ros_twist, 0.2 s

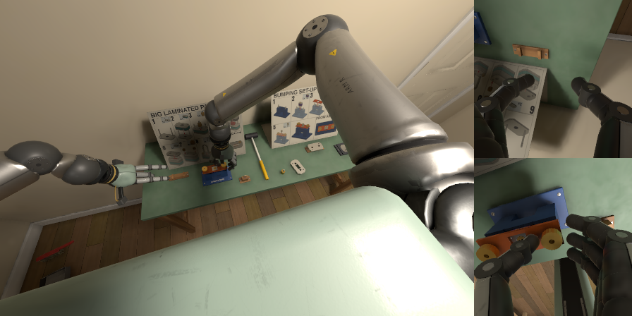R 480 -62 961, -1 0 -100, -24 -97 0, 32, tips 0 -26 145, 23 24 147, 0 24 146, -23 24 147. L 468 268 1018, 25 -19 -95, 8 98 -18, 44, tips 0 31 145, 23 -103 129, 0 -30 147, -23 -103 129. Base. Head -16 58. Camera 121 -18 1600, 50 -15 -85, -28 -96 0

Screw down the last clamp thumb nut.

right_twist: {linear: {x: 0.000, y: 0.000, z: -0.002}, angular: {x: 0.02, y: 0.00, z: 2.05}}
right_gripper: {position: 0.033}
right_thumb: {thumb_x: 0.000, thumb_y: 0.000, thumb_z: 0.000}
right_index: {index_x: 0.000, index_y: 0.000, index_z: 0.000}
right_middle: {middle_x: 0.000, middle_y: 0.000, middle_z: 0.000}
right_ring: {ring_x: 0.000, ring_y: 0.000, ring_z: 0.000}
left_twist: {linear: {x: 0.000, y: 0.000, z: 0.000}, angular: {x: 0.00, y: 0.00, z: 0.00}}
left_gripper: {position: 0.044}
left_thumb: {thumb_x: 0.000, thumb_y: 0.000, thumb_z: 0.000}
left_index: {index_x: 0.000, index_y: 0.000, index_z: 0.000}
left_middle: {middle_x: 0.000, middle_y: 0.000, middle_z: 0.000}
left_ring: {ring_x: 0.000, ring_y: 0.000, ring_z: 0.000}
cmd_vel: {linear: {x: 0.000, y: 0.000}, angular: {z: 0.00}}
head: {pan: 0.00, tilt: 0.00}
